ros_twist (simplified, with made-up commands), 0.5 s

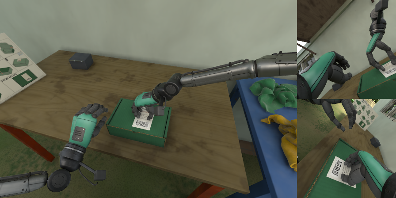R 478 21 872, 0 1 -100, 35 94 1, 30, tips 14 24 124, 21 69 125, 4 69 125, -12 70 121, -27 72 109. L 434 164 939, 85 -21 -48, -46 11 -88, 17, tips 15 -31 124, 21 -63 125, 4 -63 126, -13 -64 122, -27 -66 109. Base. Head 0 40. Camera 124 0 1333, 71 0 -71, 0 -100 0

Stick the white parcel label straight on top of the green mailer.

right_twist: {linear: {x: -0.051, y: 0.014, z: -0.001}, angular: {x: 0.00, y: 0.00, z: 0.00}}
right_gripper: {position: 0.030}
right_thumb: {thumb_x: 0.002, thumb_y: 0.001, thumb_z: 0.000}
right_index: {index_x: 0.000, index_y: 0.000, index_z: 0.000}
right_middle: {middle_x: 0.000, middle_y: 0.000, middle_z: 0.000}
right_ring: {ring_x: 0.000, ring_y: 0.000, ring_z: 0.000}
right_little: {little_x: 0.000, little_y: 0.000, little_z: 0.000}
left_twist: {linear: {x: 0.001, y: 0.002, z: 0.000}, angular: {x: 0.00, y: 0.00, z: 0.00}}
left_gripper: {position: 0.018}
left_thumb: {thumb_x: 0.000, thumb_y: 0.000, thumb_z: 0.000}
left_index: {index_x: 0.000, index_y: 0.000, index_z: 0.000}
left_middle: {middle_x: 0.000, middle_y: 0.000, middle_z: 0.000}
left_ring: {ring_x: 0.000, ring_y: 0.000, ring_z: 0.000}
left_little: {little_x: 0.000, little_y: 0.000, little_z: 0.000}
cmd_vel: {linear: {x: 0.000, y: 0.000}, angular: {z: 0.000}}
head: {pan: 0.00, tilt: 0.00}
